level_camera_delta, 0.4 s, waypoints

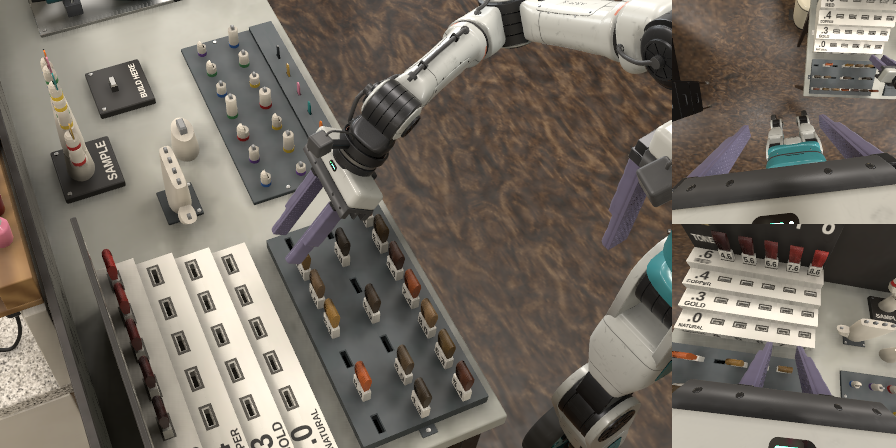R -54 1083 756, -52 83 -22, -40 -1 92, 43. L 305 693 437, 0 100 0, -56 0 83, 128. Camera 1991, 1 81 59, 100 -1 0

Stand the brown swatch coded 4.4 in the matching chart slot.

R659527521505500486500 L500500500500500500500
